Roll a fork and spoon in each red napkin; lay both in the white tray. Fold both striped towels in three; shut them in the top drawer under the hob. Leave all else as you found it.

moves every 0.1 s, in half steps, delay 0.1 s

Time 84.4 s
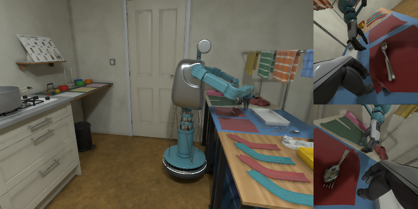C517 R699622613501600500555500584028t515525625i521568625m504568625e634568545 L703622660500600500475500597027t515474624i521432625m504432625e671555747

R505520503500468500500 L509520482500516500500
R504520501500468500500e516502521 L509520484500516500500
R502518502500472500500 L508518488498514500500
R502516500498478500500 L506514491498510500500
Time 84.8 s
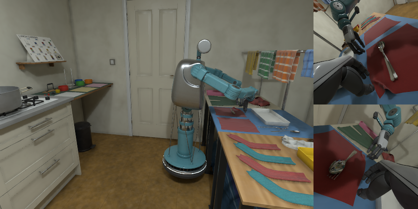C517 R700627614500600500533500594028t515525625i521568625m504568625e637569549 L705626656500600501488499599027t515474624i521432625m504432625e673558741

R502512502498484500500 L503510493500508500500
hold
L500502500
R500500498
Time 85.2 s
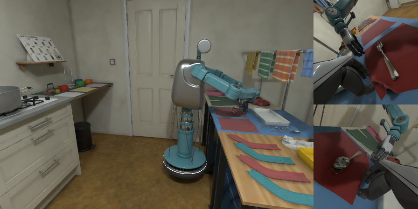C517 R700629614500600500522500598028t515525625i521568625m504568625e639570552 L706628655499600500494500600027t515474624i521432625m504432625e674560739

hold
hold
R500504500 L500506500
R500510500 L500510500
R498516500 L498516498
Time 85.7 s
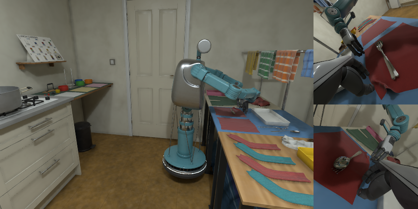C517 R700629614500600500522500598028t515525625i521568625m504568625e639570552 L706629655499600500493500600027t515474624i521432625m504432625e674561739

R498518500 L498520500
R498520500 L498522500
R498518500 L498520500
R498516500 L498518500
